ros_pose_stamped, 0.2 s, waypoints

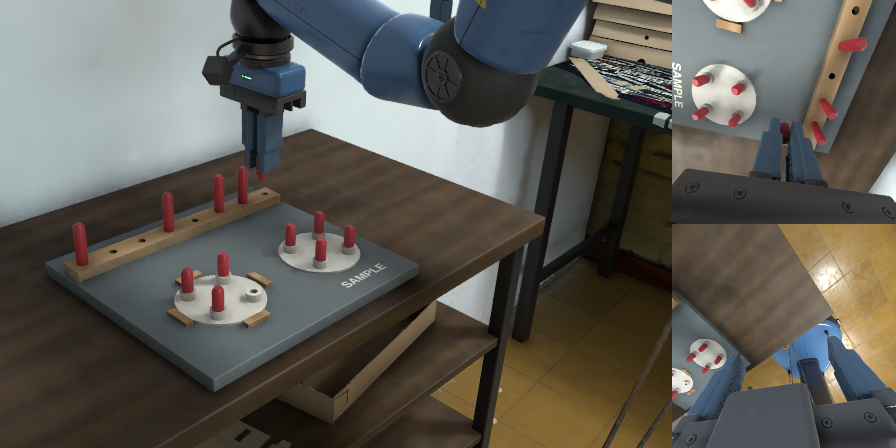R 526 83 239, 0 0 -100, 0 -100 0, 94. L 514 367 115, 1 0 -100, 86 50 1, 11. Base. Camera -366 614 493, 83 -33 -45, -34 -94 5
right_pose: {position: {x: 0.5256, y: 0.0833, z: 0.2387}, orientation: {x: -1.000, y: 0.000, z: 0.000, w: 0.001}}
right_gripper: {position: 0.0940}
left_pose: {position: {x: 0.5136, y: 0.3665, z: 0.1151}, orientation: {x: 0.499, y: 0.867, z: 0.001, w: 0.004}}
left_gripper: {position: 0.0114}
base: {forward: 0.0000, left: 0.0000, turn_left: 0.000}

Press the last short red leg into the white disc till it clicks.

right_pose: {position: {x: 0.5254, y: 0.0833, z: 0.2391}, orientation: {x: -1.000, y: 0.000, z: -0.001, w: 0.001}}
left_pose: {position: {x: 0.4618, y: 0.3827, z: 0.1090}, orientation: {x: 0.499, y: 0.867, z: -0.002, w: 0.001}}
left_gripper: {position: 0.0005}
base: {forward: 0.0004, left: 0.0001, turn_left: 0.000}
